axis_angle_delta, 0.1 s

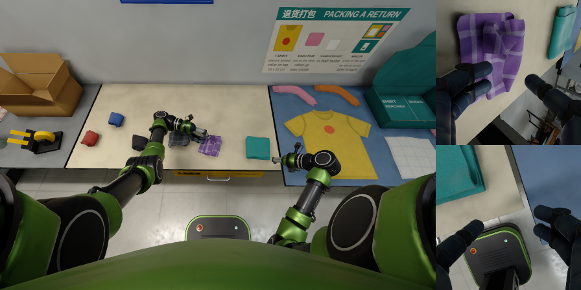R 402 -311 891, 28 0 -96, -26 -96 -7, 55, tips 0 -36 145, 12 36 147, -12 36 147. L 559 70 863, -15 -72 -68, -15 -66 73, 36, tips 0 27 145, 12 -26 146, -12 -26 147. Base. Head 0 62. Camera 98 0 1665, 47 0 -88, 0 -100 0

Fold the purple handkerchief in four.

right gripper: 5.5; thumb: 0.0 0.0 0.0; index: 0.0 0.0 0.0; middle: 0.0 0.0 0.0
left position: 0.5 1.8 1.0; rotation: 0.97 -0.23 0.12 4.1; gripper: 3.6; thumb: 0.0 0.0 0.0; index: 0.0 0.0 0.0; middle: 0.0 -0.1 0.0
base: 0.0 0.0 0.0
head: 0.2 0.0
